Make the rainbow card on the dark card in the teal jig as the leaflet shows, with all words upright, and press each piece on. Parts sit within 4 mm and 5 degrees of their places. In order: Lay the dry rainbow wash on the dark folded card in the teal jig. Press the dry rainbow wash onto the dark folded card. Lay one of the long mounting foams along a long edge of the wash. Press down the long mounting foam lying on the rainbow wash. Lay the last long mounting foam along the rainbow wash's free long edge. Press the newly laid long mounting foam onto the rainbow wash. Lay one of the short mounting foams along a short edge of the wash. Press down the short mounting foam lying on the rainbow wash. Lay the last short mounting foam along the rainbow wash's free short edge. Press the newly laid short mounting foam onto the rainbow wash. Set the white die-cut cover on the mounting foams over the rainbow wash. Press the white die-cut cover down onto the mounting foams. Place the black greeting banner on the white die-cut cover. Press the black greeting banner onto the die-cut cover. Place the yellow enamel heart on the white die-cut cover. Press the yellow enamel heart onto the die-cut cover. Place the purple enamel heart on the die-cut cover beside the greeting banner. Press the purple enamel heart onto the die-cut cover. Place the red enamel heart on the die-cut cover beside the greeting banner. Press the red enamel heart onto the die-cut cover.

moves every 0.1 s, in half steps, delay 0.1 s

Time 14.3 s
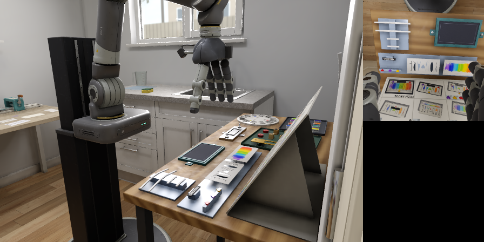C516 R519538435500600500552500585152t500408676i530590678m500590678r470590678e440447491

hold
Ri500503499r500503499
Ri500513494r500513494
Ri500520490r500520490
Ri500528482r500528482
Ri500522485r500522485
Ri500515489r500515489
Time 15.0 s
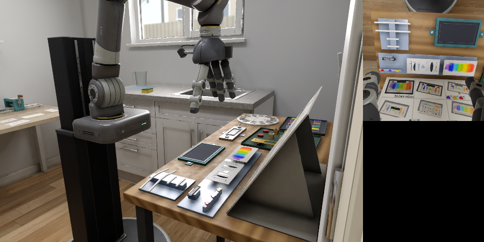C516 R519538435500600500552500585152t500407676i530618663m500590678r470618663e440447491

Ri500507494r500507494
hold
Rt500501500m500499500
R502500501500506500500t500509500m500491500
R503500503500518500500t500512500m500488500
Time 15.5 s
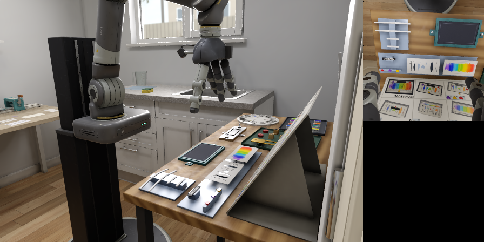C516 R519538435500600500554500584152t500410676i530621661m500587679r470621661e440447491

R509500508500538500500t500511500m500489500
R514500513500560500500t500509499m500490499
R520500517500574500500t500508499m500489499
R520500519500582500500t500507500m500489500
R520500517500586500500t500506500m500488500
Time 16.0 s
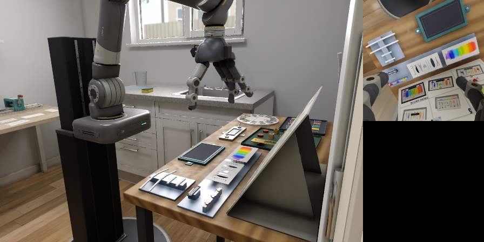C516 R523538439500600500592500540120t500425676i530621661m500568678r470621661e442447492

R522504519500586500500t500507500m500488500
R522508519500586500500t500508500m500488500
R522514519498588501500t500508500m500488500
R520518519498588501500t500509500m500488499
R520526519499586498500t500509500m500488494
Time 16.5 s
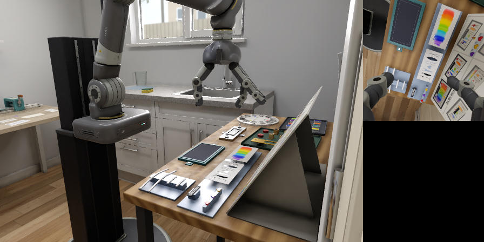C516 R529541444499600499590500457093t500435676i530621661m500551678r470620661e446448492

R520530519499586498500t500509500m500495499
R520530517500586500500t500510500m500495494
R522530519500586500500t500510500
R522532519499586498500t500510499
R520532519499586498500t500511493
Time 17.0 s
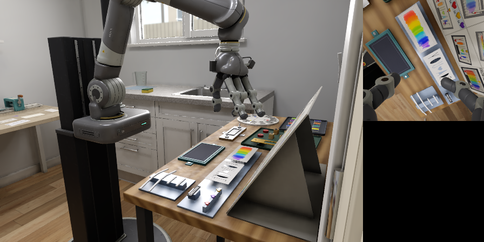C516 R535550450499600500528500404070t500448676i530621661m500541671r470620661e452450493

R520532519500586500500t500501500m500497499
R522532519498586501500t500503500i500502498m500493498r500502498
R522532519498588499500t500503495i500504496m500501500r500504496
R520532519499590498500t500505499i500504497m500498500r500504497
R520532519499590498500t500507498i500501499m500494499r500501499
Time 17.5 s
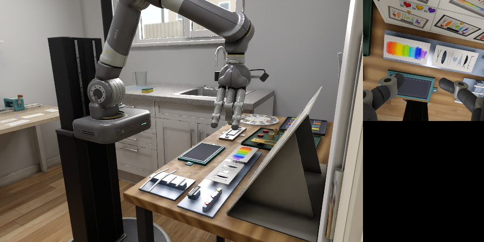C516 R541559455499600500446500416060t500456672i530620661m500539670r470620661e459452495

R522532519500590500500t500501497i500505496m500503501r500505496
R523532520500590500500t500500496m500504501
R522532519498592501500m500506501
R522532519498592499500
R523534520499590498500
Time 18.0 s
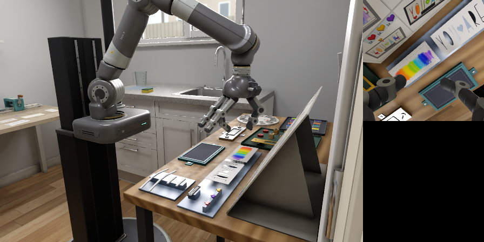C516 R547568460499600500401500489060t500457668i530624657m500541670r470624657e468456499

R521534521499588498500
R517534516498574499500
R512534513498556499500
R508532506499534498500
R502528501500514500500
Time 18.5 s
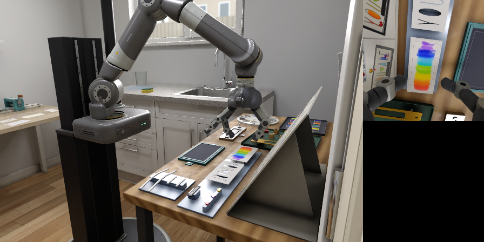C516 R552578464501600500413501550061t500457668i530625657m500541670r470625657e475460504

R501520502500504500500
R500512500
hold
hold
hold
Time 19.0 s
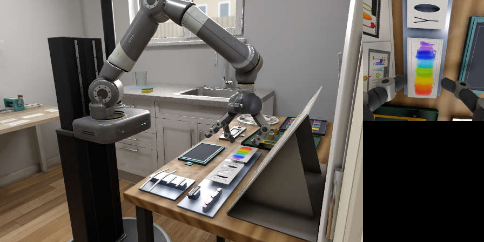C516 R552581464500600500414501551061t500457668i530625657m500541670r470625657e477461504

R499508502
R499518502
R500528500
R500534500
R498532501e517512510
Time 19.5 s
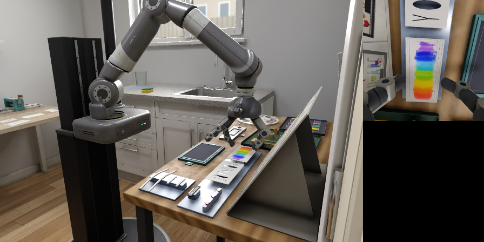C516 R552587464500600500414501551061t500457668i530625657m500541670r470625657e479463504

R498522501e515510514
R500512500
R500506500
hold
R500502500
hold
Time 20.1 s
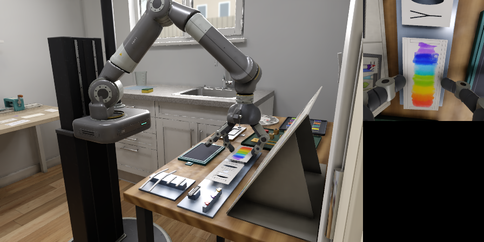C516 R552590465501600499414501551060t500458666i530625657m500541670r470625657e481464506

hold
Rt500504495
Rt500503498i500499501m500497499r500499501
Rt500503500i500495505m500494499r500495505
R499502498i500493506r500493506
Rt500501501i500492506r500492506
Ri500495504r500495504
R500504500i500498501m500496499r500498501
hold
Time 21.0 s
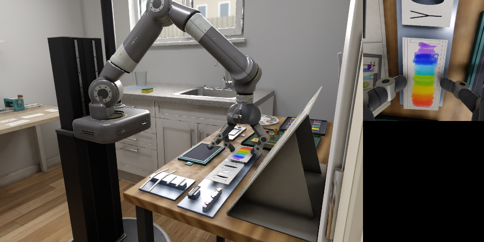C516 R552590464501600500414501551057t500459667i530613667m500540670r470613667e481464506

Rt500502499
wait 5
R499502498
hold
Ri500505496m500497499r500505496
hold
Rm500497499
Rt500501500m500497499
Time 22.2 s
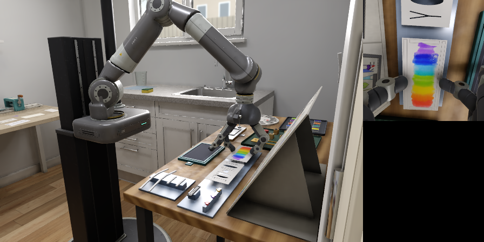C516 R551590464500600500414501551052t500461665i530608670m500537668r470608670e481465506

hold
Rt500501499m500498499
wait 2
R500496500t500501499m500497499
R500490500
R500482500
R498474501
R488474503
